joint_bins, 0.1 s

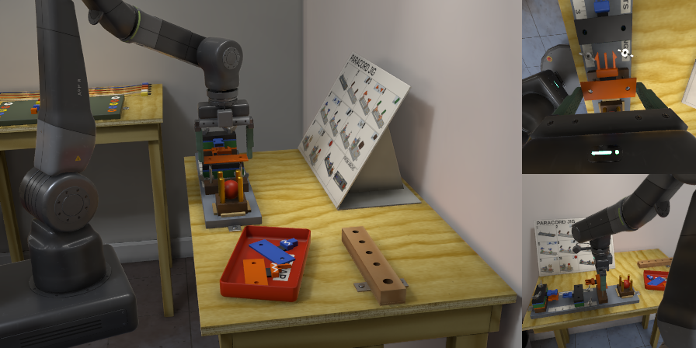R joints -19 15 99 0 65 -56, 434 60 927, 0 0 -100, 97 -26 0, 99. Torso joints 338. Base. Camera -15 -1214 1395, 36 86 -36, 92 -40 -2

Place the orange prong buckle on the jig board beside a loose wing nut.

128 128 129 128 127 128 216 128 128 128 128
